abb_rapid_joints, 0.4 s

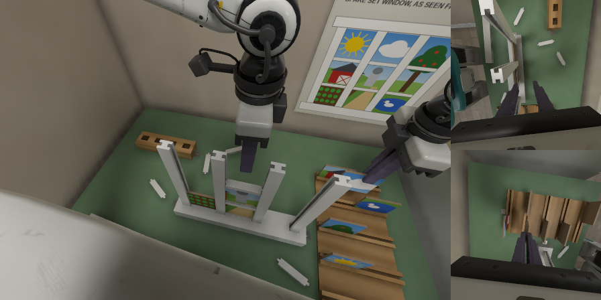R joints 110 45 -119 102 -79 72 -43, 466 -236 928, 1 0 -100, -100 -7 -1, 5. L joints 120 21 -112 110 -67 72 0, 378 51 1001, 1 -1 -100, 99 16 0, 40. Torso joints 379. Base. Head 18 53. Camera 140 23 1339, 57 19 -80, 31 -95 0
T_ROB_R: MoveAbsJ [109.7,45.5,-119.4,102.0,-79.4,72.3,-42.7], vmax, fine, tool0;
T_ROB_R: g_MoveTo 4.7;
T_ROB_L: MoveAbsJ [119.7,20.8,-111.5,110.3,-66.7,71.8,-0.1], vmax, fine, tool0;
T_ROB_L: g_MoveTo 39.8;
Set_torso [378.8];
Set_base [0.0,0.0,0.0];
Set_head [18.1,53.1];

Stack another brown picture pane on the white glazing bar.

T_ROB_R: MoveAbsJ [119.1,43.1,-114.2,102.9,-70.4,82.2,-40.3], vmax, fine, tool0;
T_ROB_R: g_MoveTo 0.0;
T_ROB_L: MoveAbsJ [112.8,20.0,-118.1,96.2,-69.7,69.0,-4.0], vmax, fine, tool0;
T_ROB_L: g_MoveTo 39.7;
Set_head [17.9,53.0];
